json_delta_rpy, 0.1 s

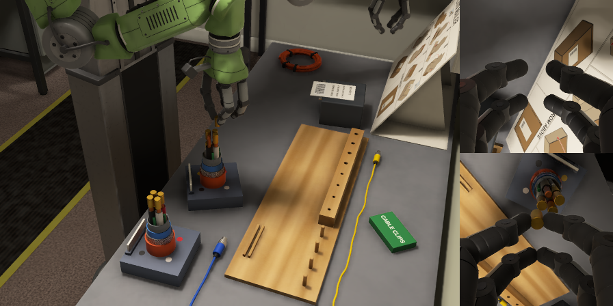R 263 -100 1015, 0 0 -100, -94 35 0, 8, tips 19 -11 147, 18 13 147, -18 7 146, -18 -6 146. L 354 574 978, 0 0 -100, 82 58 0, 15, tips 18 16 147, 18 -15 147, -18 -15 147, -18 15 147. Base. Camera 794 -866 1626, -45 66 -61, 83 56 0

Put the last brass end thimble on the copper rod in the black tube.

{"right": {"position": {"x": -4.2, "y": -0.7, "z": -2.0}, "rotation": {"roll": -0.2, "pitch": -0.2, "yaw": 3.5}, "grip": 0.00}}
